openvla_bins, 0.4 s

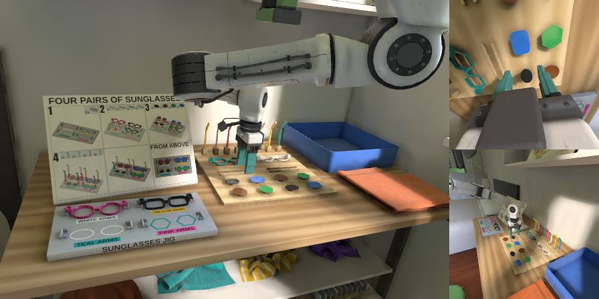R 66 52 1046, -9 92 37, 34 38 -86, 54. Base. Camera 508, 9 -92 -37

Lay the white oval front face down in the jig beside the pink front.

168 108 188 128 130 129 148 128 128 128
